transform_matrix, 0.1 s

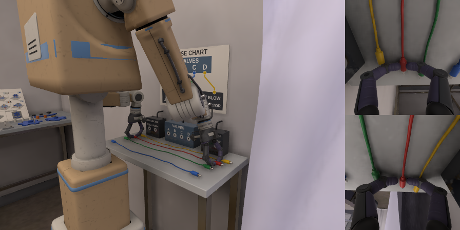R 402 -227 900, 4 -36 -93, 99 11 0, 17, tips 0 -17 130, 0 17 131. L 340 280 901, -2 10 -99, -99 -13 0, 9, tips 0 15 128, 0 -11 128. Base. Camera -220 -663 1257, 65 73 -21, 75 -67 0
right matrix: -0.100 0.994 0.037 0.402 0.926 0.106 -0.363 -0.227 -0.365 -0.002 -0.931 0.900; gripper: 0.017; thumb: 0.000 -0.017 0.130; index: 0.000 0.017 0.131
left matrix: 0.131 -0.991 -0.015 0.340 -0.986 -0.131 0.100 0.280 -0.101 0.002 -0.995 0.901; gripper: 0.009; thumb: 0.000 0.015 0.128; index: 0.000 -0.011 0.128
base: 0.000 0.000 0.000

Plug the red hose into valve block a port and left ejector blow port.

right matrix: -0.101 0.994 0.038 0.402 0.926 0.108 -0.362 -0.226 -0.364 -0.002 -0.932 0.896; thumb: 0.000 -0.018 0.130
left matrix: 0.130 -0.991 -0.016 0.339 -0.986 -0.130 0.100 0.280 -0.101 0.002 -0.995 0.895; gripper: 0.016; thumb: 0.000 0.016 0.131; index: 0.000 -0.017 0.131
